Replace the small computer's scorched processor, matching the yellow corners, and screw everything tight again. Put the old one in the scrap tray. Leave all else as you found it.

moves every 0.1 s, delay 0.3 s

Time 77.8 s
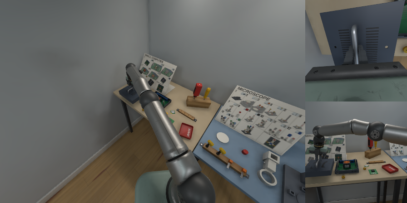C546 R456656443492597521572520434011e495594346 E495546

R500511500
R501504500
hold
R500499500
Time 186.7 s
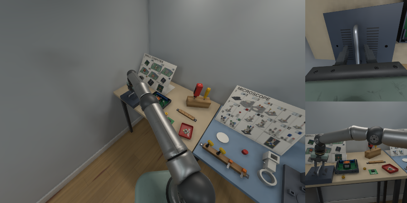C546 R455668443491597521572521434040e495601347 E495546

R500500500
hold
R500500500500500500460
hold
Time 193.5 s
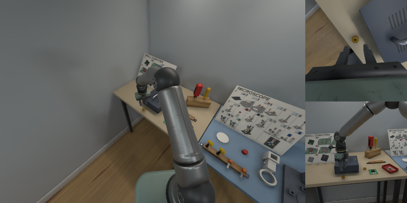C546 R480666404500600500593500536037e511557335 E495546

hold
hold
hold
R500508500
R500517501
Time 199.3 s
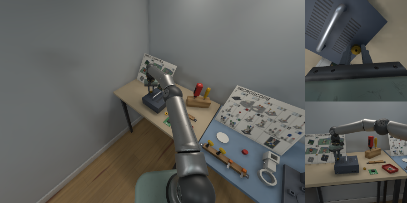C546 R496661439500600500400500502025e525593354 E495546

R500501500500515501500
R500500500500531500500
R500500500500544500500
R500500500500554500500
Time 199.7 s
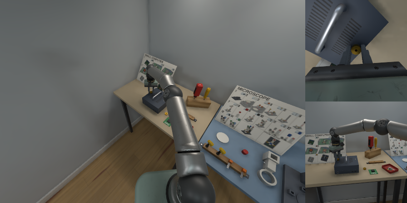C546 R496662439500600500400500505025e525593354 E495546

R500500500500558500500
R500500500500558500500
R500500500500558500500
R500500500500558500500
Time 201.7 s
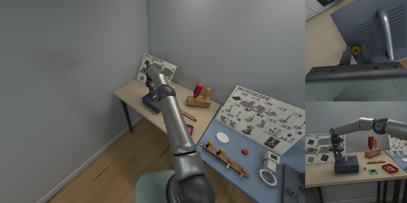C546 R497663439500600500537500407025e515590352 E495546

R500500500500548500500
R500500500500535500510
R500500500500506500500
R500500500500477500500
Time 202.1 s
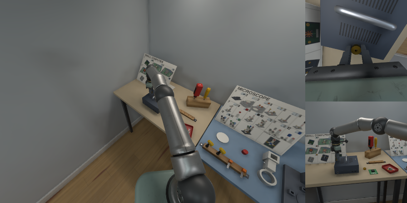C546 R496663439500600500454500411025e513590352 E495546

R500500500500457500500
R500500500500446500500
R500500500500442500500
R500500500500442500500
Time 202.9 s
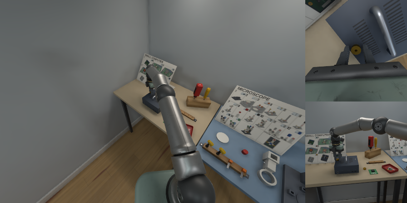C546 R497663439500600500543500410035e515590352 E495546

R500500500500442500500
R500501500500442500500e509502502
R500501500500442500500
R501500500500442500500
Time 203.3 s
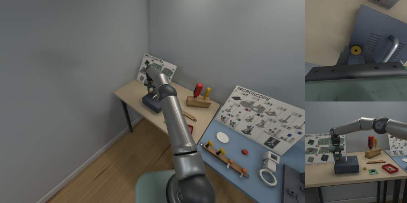C546 R497663439500600500597500477035e517590352 E495546

R499499500500441500500
R500500500500441500500
R500501500500442500500
R500500500500442500500
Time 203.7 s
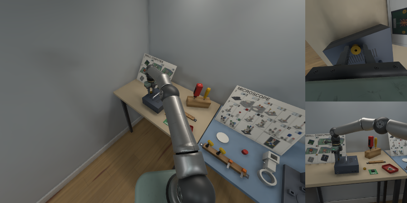C546 R496663439500600500579500561035e520590353 E495546

R500500500500442500500
R500500500501442500500
R500500500501442500500
R500500500500442500500
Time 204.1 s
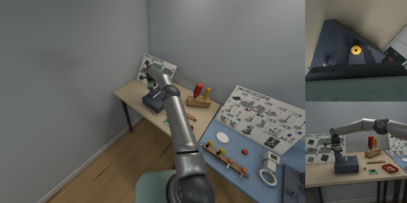C546 R497663439500600500501500600035e522592353 E495546

R500501500500442500500
R500500500500443500500
R500499500500451500500
R500500500500465500482
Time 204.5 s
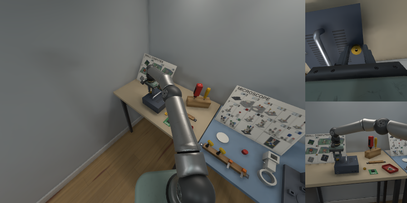C546 R497663439500600500423500564035e523592354 E495546

R500500500500495500500
R500500500500523500500
R500500500500543500500
R500500500500554500500
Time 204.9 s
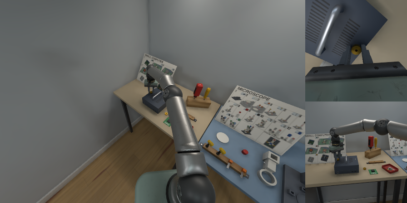C546 R497663439500600500400500508026e525593354 E495546

R500500500500558500492
R500500500500559500500
R501500500500559500500
R501500500500558500500e500499500
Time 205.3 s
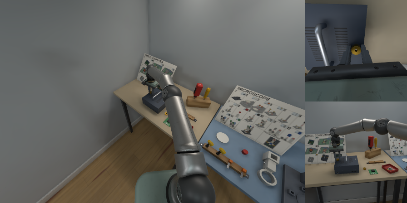C546 R496663439500600500427500569024e523592354 E495546

R501500500500558500500
R501500500500558500500
R501500500499558500500
R501500500499558500500
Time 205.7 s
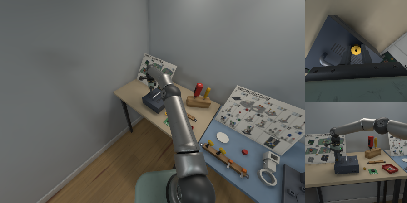C546 R496663439500600500509500600024e522591353 E495546

R500500500500558500500
R500500501500559499500
R500500501500559500504
R500500501500558500500
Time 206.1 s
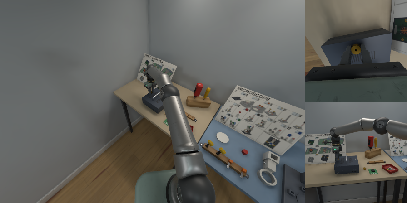C546 R497663439500600500583500556024e520591353 E495546

R501500501500558500500
R501500501500558500500
R501500501500558499500
R501500501500559499500
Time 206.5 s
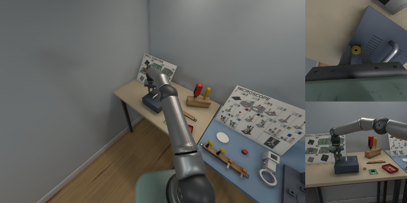C546 R496663439500600500598500481023e518590353 E495546

R501500501500559500500
R501500500500558500500
R501500500500558499500
R501500500499557499500
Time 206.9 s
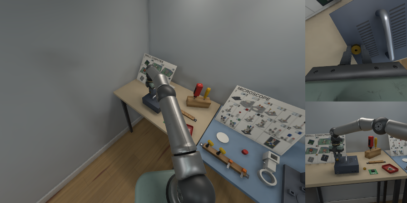C546 R496663439500600500547500412023e516590352 E495546

R501500500499548500500
R501500500500537500500
R501500500500521500500
hold
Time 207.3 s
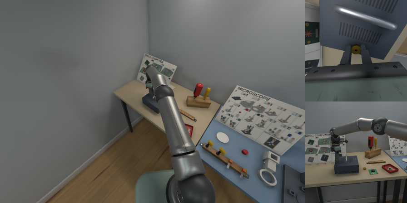C546 R496663439500600500453500412023e513590352 E495546

hold
R501500500500485499512
R501500500500469499500
R501500500500456500500
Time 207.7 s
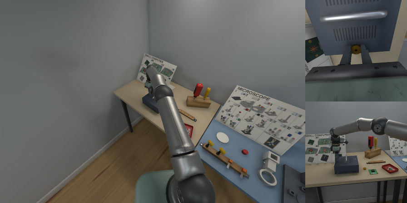C546 R496663439499600500432500427023e512590351 E495546

R500500499500446500500
R499500499500442500500
R499500500500442500500
R500500500500442500500
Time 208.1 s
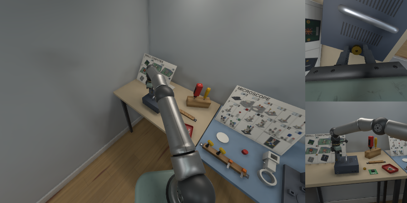C546 R497663439500600500478500402035e513590352 E495546

R500500500500442500500
R500500500500442500500
R500500500500442500500
R500500500500442500500
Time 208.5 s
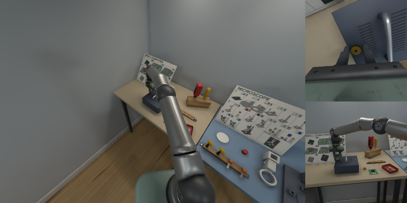C546 R497663439500600500562500422035e515590352 E495546

R500500500500442500500
R500500500500441500500e509502503
R500500500500441500500
R500500500500442500500
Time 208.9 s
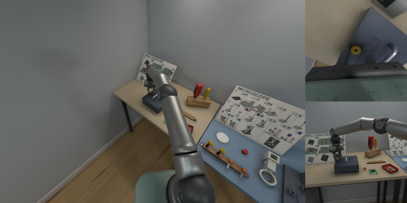C546 R497663439500600500599500488035e517590352 E495546

R500500500500442500500
R500500500500442500500
R500500500500442500500
R499500500500442500500
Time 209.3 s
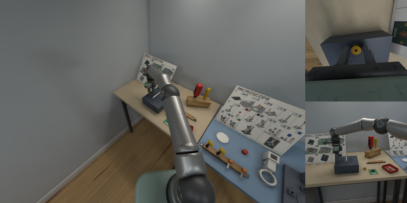C546 R496663439500600500563500577035e521591353 E495546

R500500500500442500500
R501500500501442500500
R500500500501442500500
R500500500500442500500
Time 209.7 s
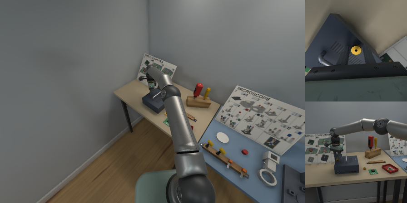C546 R496663439500600500479500598035e522592354 E495546

R500501500500443500500
R500500500500452500500
R500499500500465500482
R499500500500494500500
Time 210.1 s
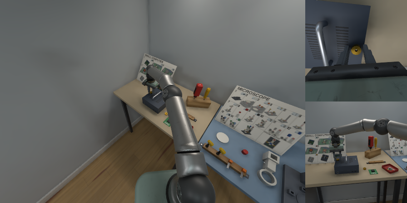C546 R497663439500600500411500546035e524592354 E495546

R500500500500523500500
R500501500500543500500
R500501500500554500492
R500501500500558500500
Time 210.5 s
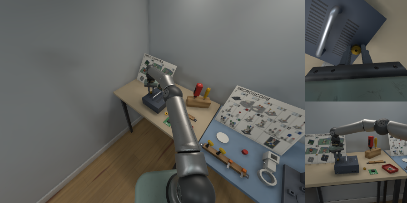C546 R497663439500600500401500512025e525593354 E495546

R501501500500558500500
R501501500500558500500
R501501500500558500500
R501501500500559500500e499500501
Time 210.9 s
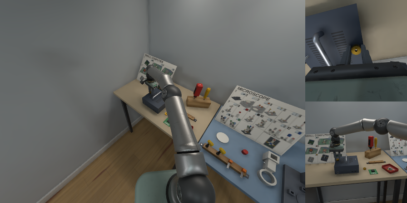C546 R496663439500600500445500583025e523592354 E495546

R501501500500559500500
R501501500499558500500
R501501500499558500500
R501501500499558500500
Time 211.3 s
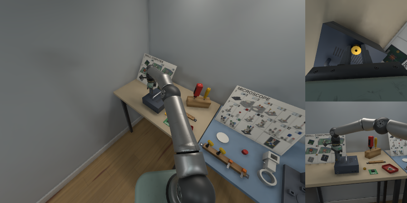C546 R496663439500600501531499595025e522591353 E495546

R501501500500558500500
R501500500500558500500
R501500499499559500500
R500500499499559500500
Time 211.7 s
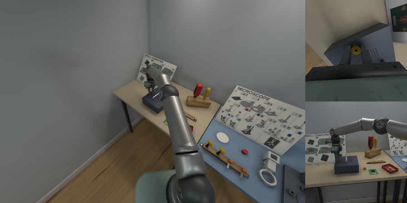C546 R496663440500600500593500536025e520591353 E495546

R500500499499558500500
R500500500500558500500
R500500500500558499500
R500500500499558500500
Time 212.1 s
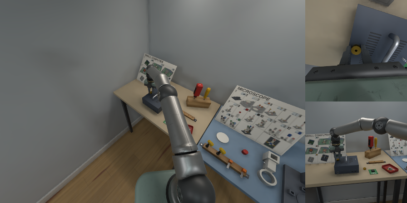C546 R496663439500600500586500450025e517590352 E495546

R500500500499558500500
R500500500500558500500
R500500500500557499500
R500500500500549500500
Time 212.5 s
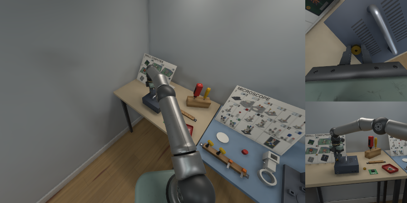C546 R497663439500600500516500401025e515590352 E495546

R500500500500535500510
R500500500500506500500
R500500500500477500500
R500500500500457500500
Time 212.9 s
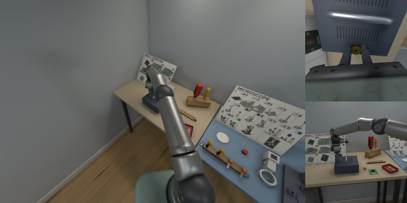C546 R497663439500600500447500415025e513590352 E495546

R500500500500446500500
R500500500500442500500
R500500500500441500500
R500500500500442500500
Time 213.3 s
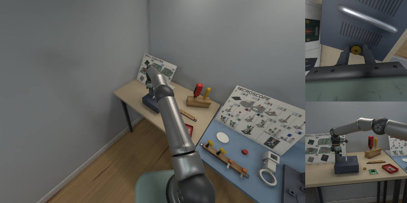C546 R496663439500600500478500403035e513590352 E495546

R500500500500442500500
R500500500500442500500
R500501500500442500500
R500501500500442500500e509501502
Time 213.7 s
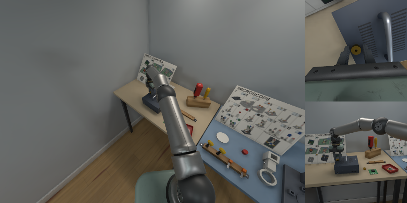C546 R496663439500600500562500422035e515590352 E495546

R500500500500442500500
R501499500500442500500
R500500499500442500500
R500500500500442500500
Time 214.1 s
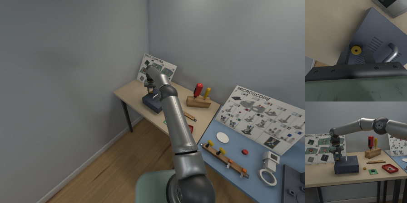C546 R496663439500600500600500499035e518591353 E495546

R500500500500441500500
R500501500500442500500
R500500500500442500500
R500500500500442500500
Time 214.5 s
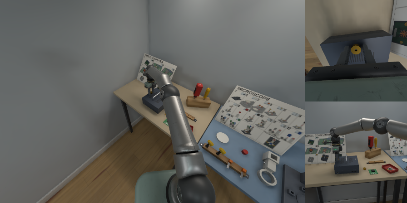C546 R497663439500600500563500577035e520591353 E495546

R500500500500442500500
R500500500500442500500
R500500501500441501500
R500500500500441501500
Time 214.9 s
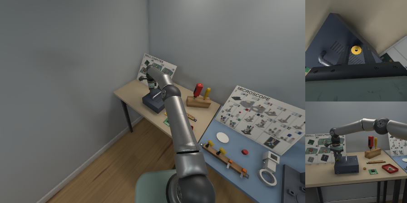C546 R497663439500600500491500600035e522591354 E495546

R500500500501443500500
R499500500501452500500
R500500500500463500500
R500500500500480500500
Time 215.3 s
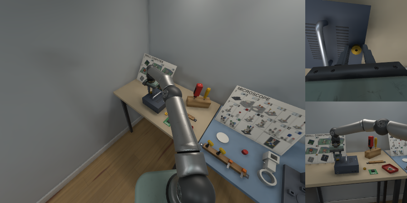C546 R497663439500600500411500545035e524593354 E495546

R500500500500494500500
hold
R499501500500500500500
R500500500500502500483
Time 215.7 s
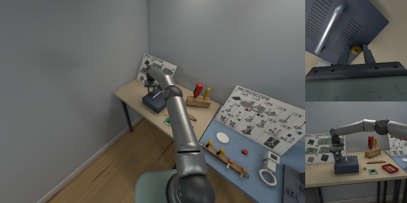C546 R497663439500600500400500502035e525593354 E495546

R500500500500515500500
R500500500500530500500
R500500500500544500500
R500500500500554500500
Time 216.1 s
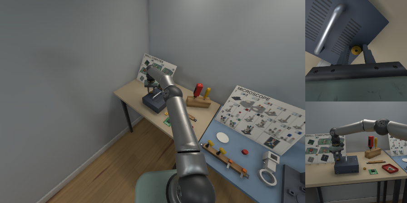C546 R497663439500600500400500506025e525593354 E495546

R500500500500558500500
R501500500500558500490
R501500500500558500500e498500501
R501500500500558500500
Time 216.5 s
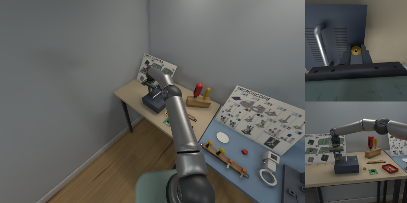C546 R496663439500600500428500569025e524592354 E495546

R501500500499558500500
R501500500499559500500
R501500500499559500500
R501500500499558500500
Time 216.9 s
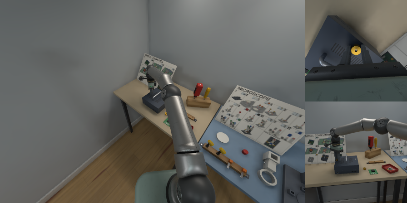C546 R496663439500600501508499600025e522591353 E495546

R501500500499558500500
R501500500499558500500
R501500500499558500500
R501500499500559500500
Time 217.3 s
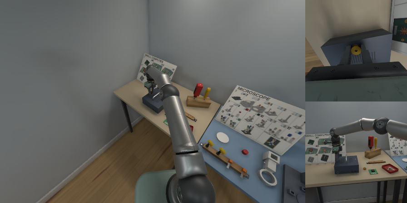C546 R496663440500600500576500565025e520590353 E495546

R500500499500559500500
R500500500499558500500
R500500500499558500500
R500500500500558500500
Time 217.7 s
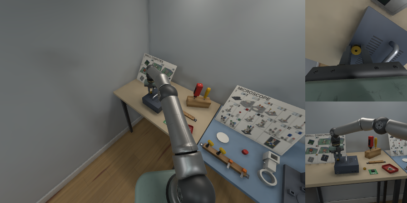C546 R497663439500600500595500470025e518590352 E495546

R500500500500558499500
R500500500500558500500
R500500500500558500500
R500500500499557500500
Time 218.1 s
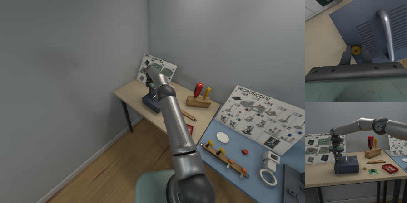C546 R497663439500600500537500407025e515590352 E495546

R500500500499549500500
R500500500500535500510
R500500500500506500500
R500500500500477500500
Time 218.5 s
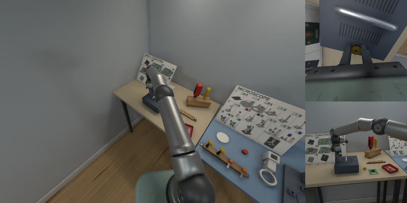C546 R497663439500600500453500412025e513590352 E495546

R501500500500457500500
R500499500500446500500e508500502
R500500500500442500500
R500500500500442500500
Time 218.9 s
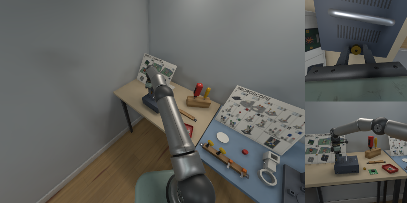C546 R496663439500600500458500409035e513590351 E495546

R500500500500442500500
R500500500500442500500
R500501500500442500500
R500500499500441500500
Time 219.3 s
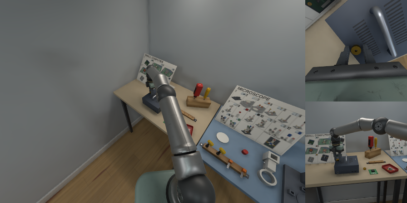C546 R496663439500600500543500410035e516590352 E495546

R500500499500441500500
R500500500500442500500
R500500501500442500500
R500500500500442500500
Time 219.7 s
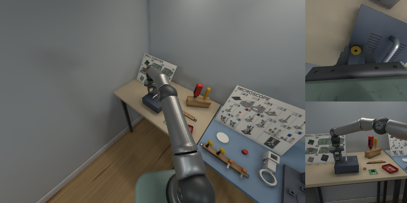C546 R497663439500600500594500467035e518590352 E495546

R500500499500442500500
R500500500500442500500
R500500500500442500500
R500500500500442500500
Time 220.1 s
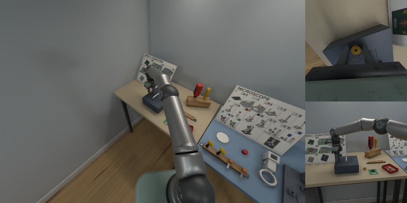C546 R497663439500600500579500562035e519591353 E495546

R499500500501442500500
R499501500501442501500
R500500500500441500500
R501500500500441500500
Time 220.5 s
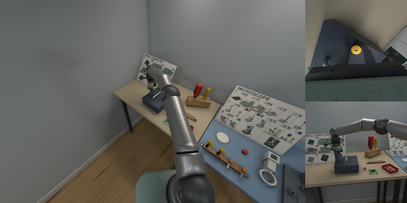C546 R497663439500600500502500600035e521591353 E495546

R500500500500442500500
R500500500500444500500
R500500500500452500500
R500500500500466500465
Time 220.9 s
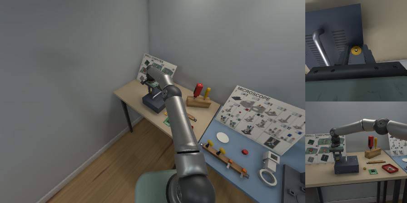C546 R497663439500600500423500564035e523592354 E495546

R500500500500494500500
R499500501500523500500e503501499
R500501500500543500500
R500501500500554500500
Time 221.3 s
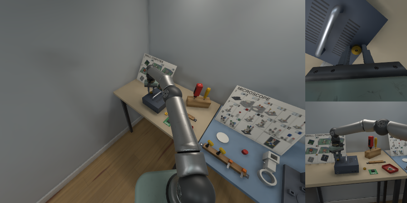C546 R496663439500600500400500509024e524593354 E495546

R500501500500558500500
R500501500500558500500
R500501500500558500500
R500501500500558500500
